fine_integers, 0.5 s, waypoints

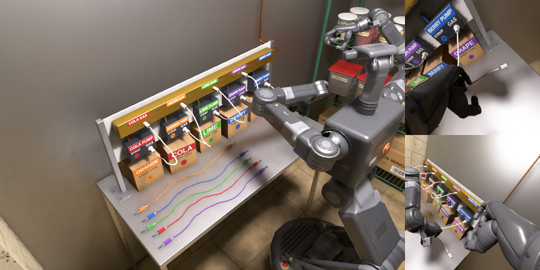R 342 -306 459, 21 42 -88, 79 47 41, 18, tips 17 24 106, 17 70 108, 6 44 74, -10 40 66, -21 39 59. L 370 -140 145, 0 -5 -100, -100 -8 0, 18, tips 17 -24 106, 17 -70 108, 6 -44 74, -10 -40 66, -21 -39 60. Base. Camera -331 1012 1103, 61 -46 -64, -65 -76 -6
34181,-30616,45895,-14253,-26782,-7523,1784,1672,2393,10585,1698,6993,10792,630,4360,7411,-995,4020,6567,-2117,3939,5926,36990,-13957,14474,22842,-20979,580,1841,1702,-2362,10606,1691,-7013,10771,634,-4392,7395,-963,-4018,6569,-2144,-3865,5992,0,0,0

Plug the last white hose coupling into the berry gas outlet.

34070,-31223,45791,-14242,-26750,-7590,1825,1666,2386,10586,1714,7065,10727,631,4374,7383,-1003,4012,6532,-2157,3939,5863,36895,-14424,14440,22871,-21003,538,1846,1708,-2391,10620,1690,-7004,10770,635,-4368,7354,-967,-4023,6559,-2125,-3864,5997,-115,-9283,-1
